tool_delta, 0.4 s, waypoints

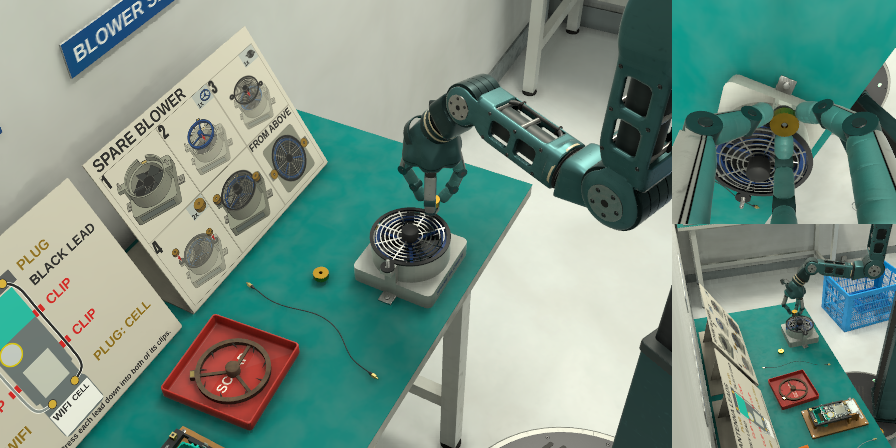R 92 986 1045, 0 100 1, 79 0 -62, 24, tips 0 -20 152, 18 10 153, -18 10 153. Camera 1076, -5 70 71, 100 7 0

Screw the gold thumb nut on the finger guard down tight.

R500500500500500500511t500494500i504502500m495503500
